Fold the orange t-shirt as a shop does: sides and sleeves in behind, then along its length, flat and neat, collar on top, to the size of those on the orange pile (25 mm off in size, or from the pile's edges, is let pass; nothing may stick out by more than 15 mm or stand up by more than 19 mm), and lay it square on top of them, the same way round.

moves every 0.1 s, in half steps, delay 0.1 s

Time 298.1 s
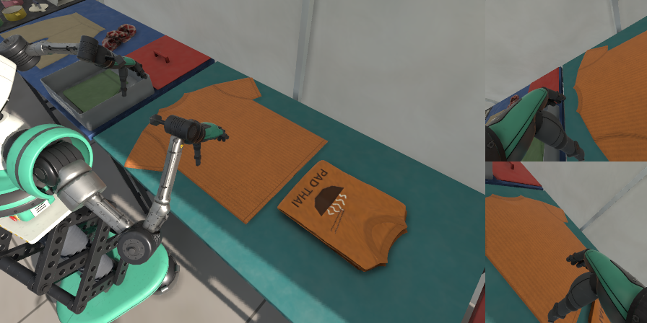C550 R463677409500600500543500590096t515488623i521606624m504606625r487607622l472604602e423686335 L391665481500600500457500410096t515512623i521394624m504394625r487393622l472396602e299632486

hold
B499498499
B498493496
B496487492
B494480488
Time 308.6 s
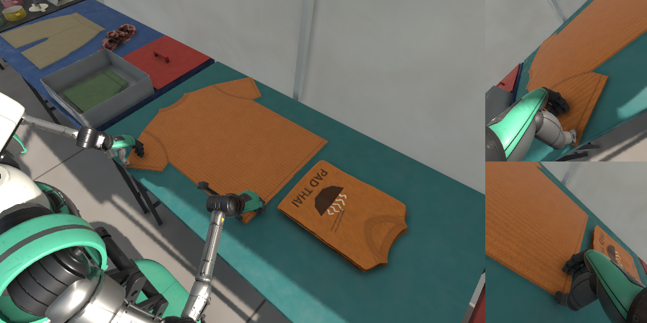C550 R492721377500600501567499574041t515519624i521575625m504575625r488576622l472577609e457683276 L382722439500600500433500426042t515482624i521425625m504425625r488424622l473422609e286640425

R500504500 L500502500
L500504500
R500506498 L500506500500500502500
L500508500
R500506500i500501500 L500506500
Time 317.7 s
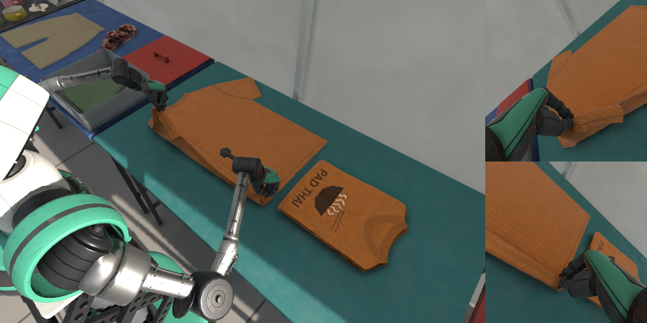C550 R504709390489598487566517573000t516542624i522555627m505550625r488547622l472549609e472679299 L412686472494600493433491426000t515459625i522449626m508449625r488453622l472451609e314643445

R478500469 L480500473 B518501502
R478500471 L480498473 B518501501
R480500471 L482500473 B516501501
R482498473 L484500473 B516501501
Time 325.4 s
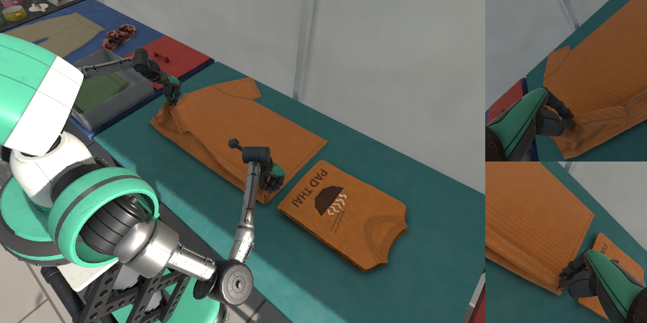C550 R507709395482596480564527572000t516543624i522556627m505550625r488547622l472549609e483679307 L423689484486598485434479428000t515459625i522449626m508449625r488453622l472451609e329646460

R511508512493500507500 L530530534491500509500
R509508511493500505500 L528528534491500509500
R509508511493500505500 L526530532493500507500
R509510509493500505500 L526532530493500507500
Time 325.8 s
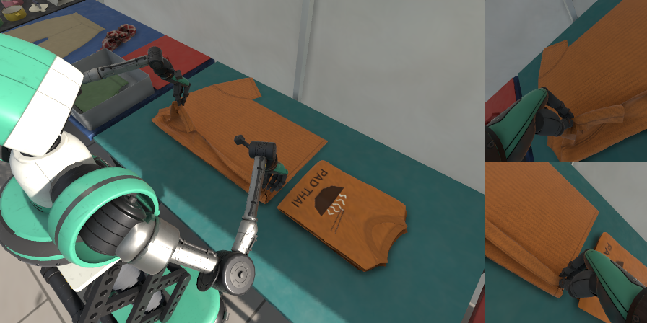C550 R509711397478594475563533570000t516543624i522556627m505550625r488547622l472549609e484679312 L428695491480595478436470429000t515459625i522449626m508449625r488453622l472451609e340649461

R509510509493500507500 L524534528493500507500
R509510509493500507500 L524536528493500507500
R507512509493500507500 L522538527491500507500
R507512507493500505500 L523540525491500509500
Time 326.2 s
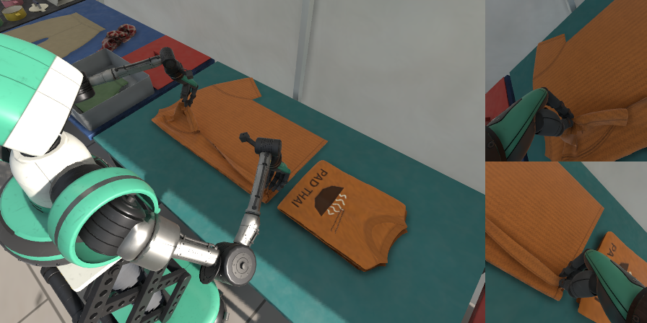C550 R510713399473592470561540568000t516543624i522556627m505550625r488547622l472549609e485678317 L433702496475593472438463431000t515459625i522449626m508449625r488453622l472451609e351651461

R507514507493500505500 L521542523493500509500
R507514507493500507500 L519546521493500507500
R505516505493500507500 L516548518493500507500
R503514505493500505500 L512546514493498507500
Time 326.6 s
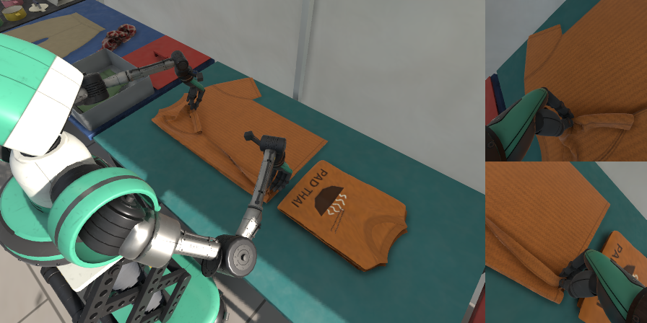C550 R512716401469589466559546566000t516543624i522556627m505550625r488547622l472549609e486677322 L438711501469589466440454434000t515459625i522449626m508449626r488453622l472451609e364652459

R502508502495500503500 L507530509
L502512502500500502500
R500498500
hold
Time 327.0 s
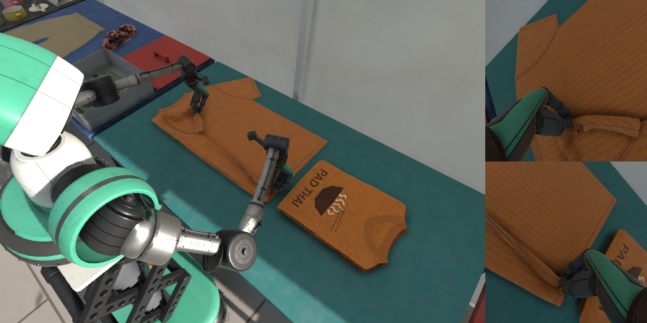C550 R512718401467586463557550565000t516543624i522556627m505550625r488547622l472549609e486677325 L439717503467587463442450435000t514459625i522449626m508449626r488453622l472451609e372653457

R500500500
hold
hold
hold
hold
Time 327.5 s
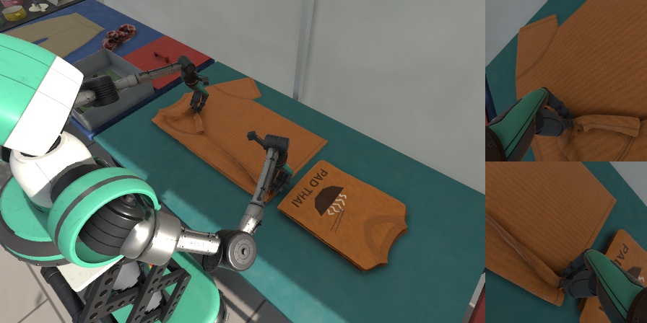C550 R512718401467587463558550565000t516543624i522556627m505550625r488547622l472549609e486677325 L439717503466587463442450435000t514459625i522449626m508449626r488453622l472451609e372653457

R504500503 L501500504
R505502505 L505502509
R507502507 L509502509
R507502507 L509502509
R505500505500502500500
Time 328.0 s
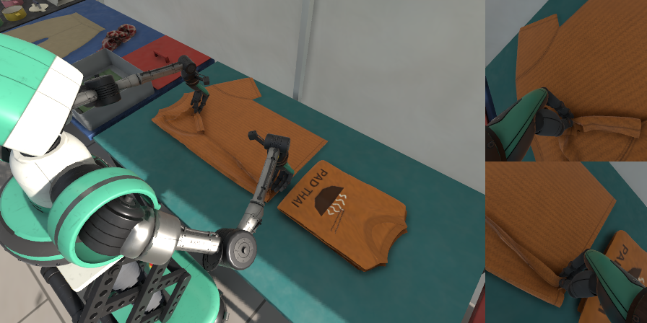C550 R513718402467587463558550565000t516543624i522556627m505550625r488547622l472549609e486677326 L440718504466587463442450435000t514459625i522449626m508449626r488453622l472451609e375652456

L502500502
hold
hold
hold
hold
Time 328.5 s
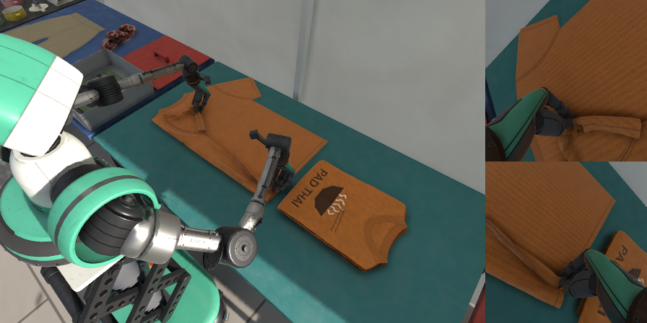C550 R514718403466587463558550564000t516543624i522556627m505550625r488547622l472549609e486676327 L441718505466587463442450435000t515459625i522449626m508449626r488453622l472451609e377651456

Rt505540476i496471486m500489494r500501500l500501500 Lt507458475i496526487m497512493r500499500l500499500
Rt502523488i498485493m499500497r499509501l498508501 Lt504475487i498512494m496502497r499491501l499493501
Rt499493499i499506498m499516500r499521501l498519501 Lt501505498i499490499m497488499r499479501l498481501
Rt498476500i499518498m499521500r499525500l501526500 Lt500522500i500479500m498481500r500475500l501478500
Rt498472501i498519498m500519500r501518500 Lt501526501i499478500m499483500r501482500l501482500
Rm500515500r501509499l502510499 Li499482499m499485500r501491499l501490499
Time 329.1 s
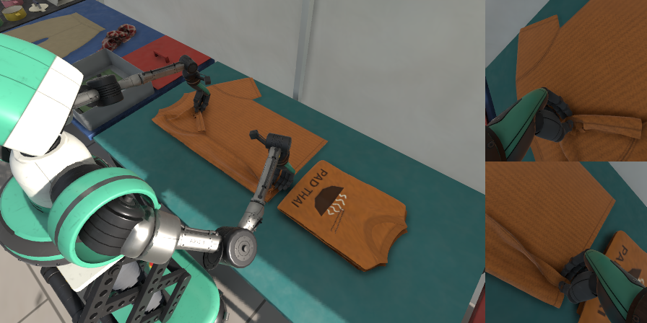C550 R514718403466587463558550564019t515531624i522566625m504566625r486569623l471571610e486676327 L441718505466587463442450435018t515469624i522436626m505435625r487431623l471432610e377651456

Rt500492500i500506500m500507500r501504499l501504499 Lt500508500i499493499m499492500r500496499l501493499
Rt500499500 Lt500501500
hold
Rr500501500 Lr500499500l500499500
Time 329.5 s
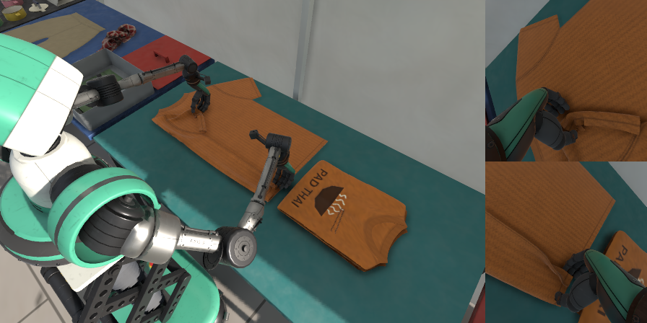C550 R514718403466587463558550564042t515518624i521575625m504575625r488575622l473578609e486676327 L441718505466587463442450435043t515482624i521424625m504424625r487425622l473423609e377651456

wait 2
R500500502502500498500m500500501 L500500500500500498500
R501500504507500495500i500501501 L503498505505500493500
R503498505510498489500 L505498507512500489500
R505498507512498488500 L507496507514500488500e460506511
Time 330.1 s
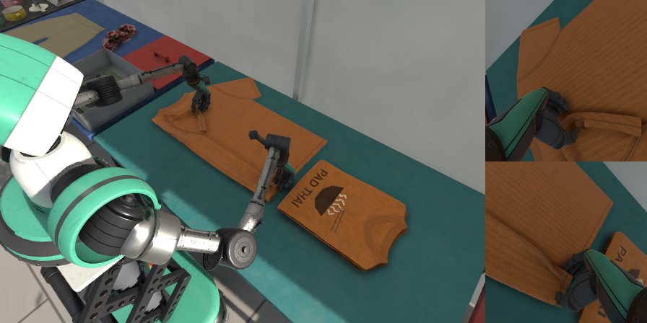C550 R514718403468588466559547566042t515518624i521575626m504575625r488576622l473578609e486677326 L442718505469588465441453434042t515482625i521424625m504424625r487424622l472422609e375652456

R507496509514500488500 L507496507514500488500e462504511
R509498509516500488500 L507498509514500488500e467504507
R509498511514500486500 L509500509514498488500
R509498511514500486500i500500499 L511498512514498486500
